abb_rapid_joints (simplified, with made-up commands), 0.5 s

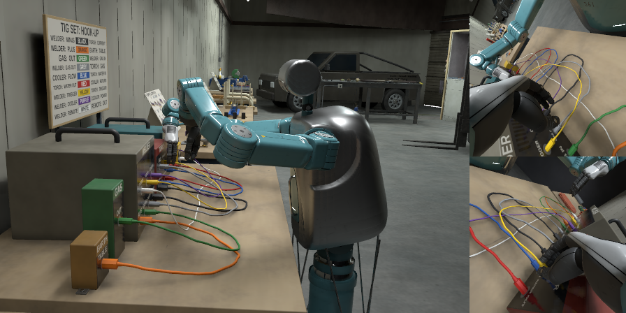R joints 90 26 -42 58 90 -101 -71, 627 -192 926, 9 2 -100, -15 99 0, 6, tips 17 37 123, 25 58 126, 7 59 126. L joints 112 41 -68 99 108 -90 -36, 509 147 1021, 18 19 -97, 8 98 21, 26, tips 15 -26 124, 24 -68 125, 7 -68 125. Torso joints 171. Base. Camera 314 1554 1324, 3 -98 -21, -100 -4 3
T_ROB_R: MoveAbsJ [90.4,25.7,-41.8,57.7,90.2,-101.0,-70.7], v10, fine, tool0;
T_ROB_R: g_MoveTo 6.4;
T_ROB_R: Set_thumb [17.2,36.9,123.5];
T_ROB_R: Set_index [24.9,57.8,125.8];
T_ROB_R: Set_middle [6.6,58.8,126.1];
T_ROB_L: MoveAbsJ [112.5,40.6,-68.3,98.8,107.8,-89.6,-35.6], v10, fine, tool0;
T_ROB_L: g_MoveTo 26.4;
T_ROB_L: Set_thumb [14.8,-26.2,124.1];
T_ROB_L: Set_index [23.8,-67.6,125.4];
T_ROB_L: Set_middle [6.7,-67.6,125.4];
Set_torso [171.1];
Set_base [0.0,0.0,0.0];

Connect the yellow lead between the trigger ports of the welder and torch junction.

T_ROB_R: MoveAbsJ [88.8,27.1,-41.2,62.3,90.4,-100.3,-68.1], v40, fine, tool0;
T_ROB_R: g_MoveTo 0.0;
T_ROB_R: Set_thumb [17.9,59.1,114.2];
T_ROB_R: Set_index [21.5,44.3,120.8];
T_ROB_R: Set_middle [5.1,44.6,119.0];
T_ROB_L: MoveAbsJ [112.5,40.6,-68.2,99.0,107.8,-89.6,-35.5], v10, fine, tool0;
T_ROB_L: Set_thumb [14.9,-25.9,124.2];
T_ROB_L: Set_index [23.8,-67.9,125.4];
T_ROB_L: Set_middle [6.7,-67.7,125.4];
Set_base [0.4,-0.1,0.0];
